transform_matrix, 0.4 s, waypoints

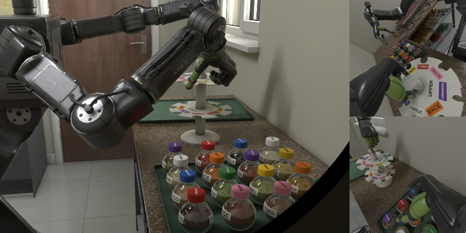R 501 -224 295, -25 52 -82, 91 42 -1, 59, tips 15 -4 125, 15 97 125, 6 44 74, -10 40 66, -21 39 59. L 581 136 305, 1 -1 -100, 33 94 0, 27, tips 18 -17 124, 14 -74 125, 7 -45 62, -10 -43 56, -22 -42 51. Base. Camera 264 -1141 489, 16 94 -29, 99 -17 0
right matrix: -0.340 0.908 -0.247 0.501 0.747 0.420 0.515 -0.224 0.571 -0.009 -0.821 0.295; gripper: 0.059; thumb: 0.015 -0.004 0.125; index: 0.015 0.097 0.125; middle: 0.006 0.044 0.074; ring: -0.010 0.040 0.066; little: -0.021 0.039 0.059
left matrix: -0.943 0.333 0.008 0.581 0.333 0.943 -0.005 0.136 -0.009 -0.002 -1.000 0.305; gripper: 0.027; thumb: 0.018 -0.017 0.124; index: 0.014 -0.074 0.125; middle: 0.007 -0.045 0.062; ring: -0.010 -0.043 0.056; little: -0.022 -0.042 0.051
base: 0.000 0.000 0.000

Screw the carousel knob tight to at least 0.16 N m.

right matrix: -0.340 0.908 -0.246 0.501 0.748 0.420 0.515 -0.223 0.570 -0.009 -0.821 0.295; thumb: 0.015 -0.004 0.124; middle: 0.006 0.044 0.075
left matrix: -0.969 -0.249 0.005 0.581 -0.249 0.969 0.004 0.138 -0.006 0.003 -1.000 0.305; gripper: 0.041; thumb: 0.015 -0.009 0.124; index: 0.014 -0.086 0.125; middle: 0.007 -0.043 0.070; ring: -0.010 -0.040 0.063; little: -0.021 -0.039 0.057
